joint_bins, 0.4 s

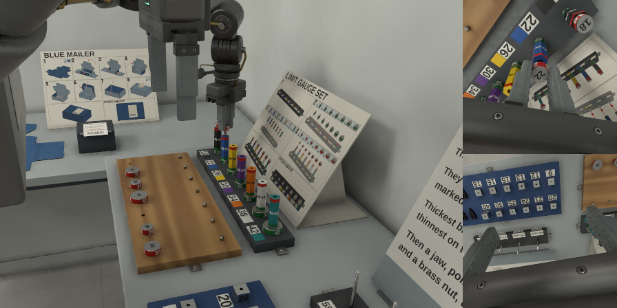R joints 134 27 -89 143 -68 39 -146, 312 -155 386, 0 0 -100, 0 100 0, 110. L joints 96 34 -117 69 -69 13 61, 613 376 122, 0 0 -100, 91 42 0, 21. Torso joints 843. Base. Camera 172 -652 540, 37 83 -41, 92 -40 3

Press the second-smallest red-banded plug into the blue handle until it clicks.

128 128 128 127 128 128 127 255 122 126 128 123 133 126 126 0 128 128 128 128
